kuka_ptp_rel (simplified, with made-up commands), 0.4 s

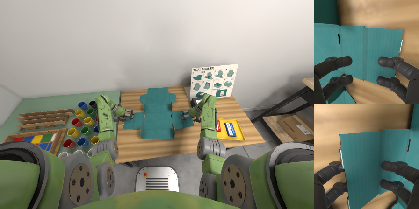R joints 16 -7 58 41 157 121 34, 503 -242 42, 0 32 -95, 0 95 32, 42, tips 19 -27 131, 18 31 131, -18 31 131, -18 -27 130. L joints 19 4 32 63 156 135 27, 503 225 52, 0 -46 -89, 0 89 -46, 41, tips 19 26 131, 18 -32 131, -18 -32 131, -18 26 129. Torso joints 763. Base. Head 0 54. Camera 105 0 800, 58 0 -81, 0 -100 0

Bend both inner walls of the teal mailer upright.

R: PTP_REL {A1 -0.06, A2 -0.32, A3 0.28, A4 0.25, A5 -0.11, A6 0.24, A7 -0.03}
R: GRIP(46.1)
R: SET_thumb({thumb_x -1.0, thumb_y -5.5, thumb_z -0.9})
R: SET_ring({ring_x 0.0, ring_y -5.2, ring_z 0.2})
L: PTP_REL {A1 -0.19, A2 -0.41, A3 0.37, A4 0.38, A5 -0.49, A6 0.32, A7 -0.08}
L: GRIP(46.1)
L: SET_thumb({thumb_x 0.0, thumb_y 6.3, thumb_z 0.4})
L: SET_ring({ring_x 0.0, ring_y 2.1, ring_z 0.3})
